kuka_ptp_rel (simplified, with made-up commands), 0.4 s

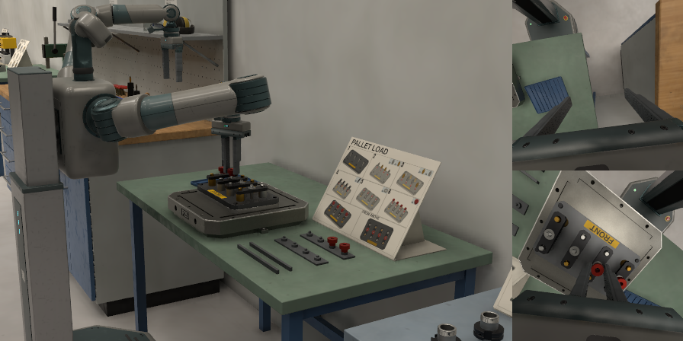R joints 108 47 -103 128 -80 82 -128, 473 -207 155, 0 0 -100, -45 89 0, 29. L joints -22 132 29 89 128 -91 18, 541 468 394, 0 0 -100, 0 100 0, 128. Torso joints 625. Base. Camera -513 -2217 703, 46 86 -24, 88 -47 0

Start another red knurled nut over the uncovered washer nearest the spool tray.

R: PTP_REL {A1 1.87, A2 -0.25, A3 -2.41, A4 0.11, A5 0.40, A6 -1.71, A7 45.60}
R: GRIP(0.0)
L: PTP_REL {A1 -0.02, A2 0.05, A3 0.02, A4 -0.02, A5 0.03, A6 -0.01, A7 0.01}
